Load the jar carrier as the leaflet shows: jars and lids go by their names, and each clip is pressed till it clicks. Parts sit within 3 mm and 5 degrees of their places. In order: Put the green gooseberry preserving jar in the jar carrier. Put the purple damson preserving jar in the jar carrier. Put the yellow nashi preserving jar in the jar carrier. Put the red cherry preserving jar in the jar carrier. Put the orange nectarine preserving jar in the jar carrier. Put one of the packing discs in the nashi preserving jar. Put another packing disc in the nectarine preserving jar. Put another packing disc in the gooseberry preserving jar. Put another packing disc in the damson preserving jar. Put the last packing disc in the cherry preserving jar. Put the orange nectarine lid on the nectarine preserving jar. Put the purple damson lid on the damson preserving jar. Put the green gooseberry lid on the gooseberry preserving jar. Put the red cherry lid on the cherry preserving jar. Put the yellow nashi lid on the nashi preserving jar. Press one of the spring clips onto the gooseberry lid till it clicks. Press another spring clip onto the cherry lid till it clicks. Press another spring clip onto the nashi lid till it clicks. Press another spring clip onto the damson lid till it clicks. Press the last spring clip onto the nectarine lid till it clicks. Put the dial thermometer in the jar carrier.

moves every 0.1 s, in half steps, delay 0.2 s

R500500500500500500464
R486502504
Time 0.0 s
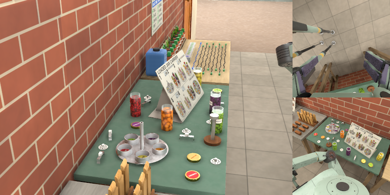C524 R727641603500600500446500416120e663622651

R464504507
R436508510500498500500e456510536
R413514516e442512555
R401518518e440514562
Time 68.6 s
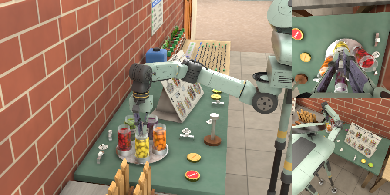C524 R493673566500600500404500526009e548635634

hold
R503488503
R508468507
R524454523500500500530
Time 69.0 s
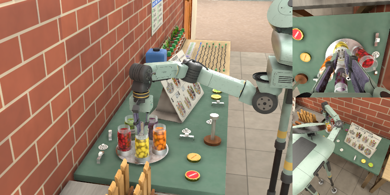C524 R493673566500600500404500526020e548635634

R548456547
R567468566500498500500
R576482576
R579500579
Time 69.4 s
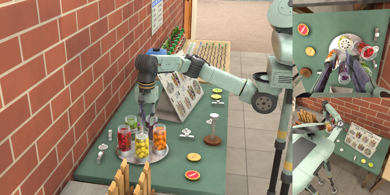C524 R500665572500600500403500526028e551630640

R579514579501498498500
R576528578
R570538576499498497500
R567546579e569512586
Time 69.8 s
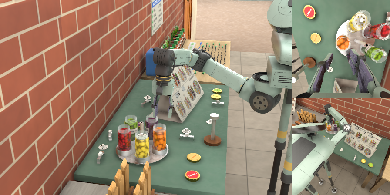C524 R517665589499600500403499524050e560630661

R562552579501498496500e573510579
R558554578e570524574
R557556578501498498500
R555556577
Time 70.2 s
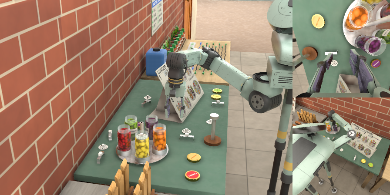C524 R532677607499600500403499523050e578635683

R552554574501498498500e589512557
R543548562e582500544
R532536549501498498500e560508530
R521522532
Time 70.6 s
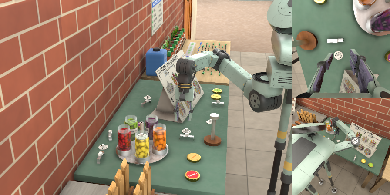C524 R543688623500600500402500522050e595640696

R510512516
R504504506
hold
hold
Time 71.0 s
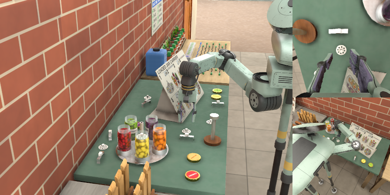C524 R545691627500600500402500521050e601642698

R500500500
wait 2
R500520500500500500482
R500540500500500500472
R499548502
R500546500
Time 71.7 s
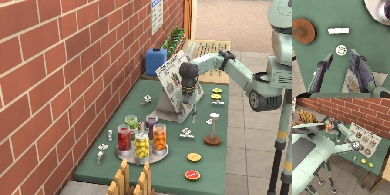C524 R546694627500600500402500521047e601642698

R500536500
R500524500
R500512500
hold
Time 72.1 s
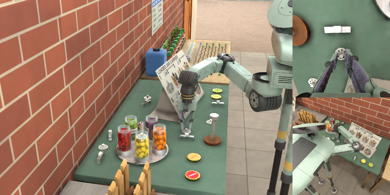C524 R546703628500600500402500521022e600647699

hold
R500500500500500500478
hold
hold
hold
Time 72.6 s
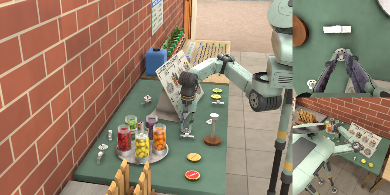C524 R546704628500600500402500521021e600648699

hold
hold
hold
hold
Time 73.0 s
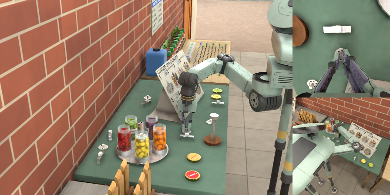C524 R546704628500600500402500521010e600648699

hold
hold
R499478497
R494454492
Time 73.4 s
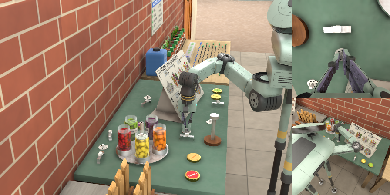C524 R546704628500600500402500521009e600648699

R483438475
R471432459500502500500
R463428446
R459428440500502500500
